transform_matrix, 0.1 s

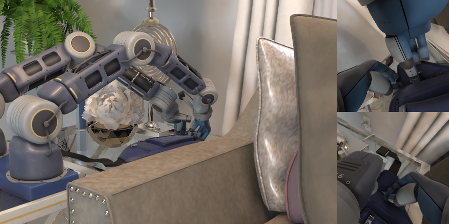R 831 -161 20, -32 44 -84, 93 -2 -36, 0, tips 13 32 104, 14 47 105, 5 37 63, -8 34 55. L 841 -108 16, 16 7 -98, -93 -33 -17, 12, tips 13 -28 105, 17 -52 105, 3 -52 105, -11 -52 102. Camera -663 -1345 554, 74 64 -22, 65 -76 1
right matrix: 0.173 0.932 -0.319 0.831 0.900 -0.018 0.436 -0.161 0.400 -0.363 -0.842 0.020; gripper: 0.000; thumb: 0.013 0.032 0.104; index: 0.014 0.047 0.105; middle: 0.005 0.037 0.063; ring: -0.008 0.034 0.055
left matrix: 0.332 -0.929 0.162 0.841 -0.943 -0.325 0.065 -0.108 -0.008 -0.175 -0.985 0.016; gripper: 0.012; thumb: 0.013 -0.028 0.105; index: 0.017 -0.052 0.105; middle: 0.003 -0.052 0.105; ring: -0.011 -0.052 0.102

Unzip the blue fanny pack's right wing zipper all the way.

right matrix: 0.174 0.931 -0.321 0.829 0.913 -0.030 0.407 -0.178 0.369 -0.364 -0.855 0.019; thumb: 0.012 0.033 0.104; index: 0.013 0.045 0.105
left matrix: 0.333 -0.929 0.162 0.841 -0.943 -0.326 0.071 -0.106 -0.013 -0.176 -0.984 0.005; gripper: 0.017; thumb: 0.017 -0.022 0.106; index: 0.017 -0.052 0.106; ring: -0.010 -0.052 0.102
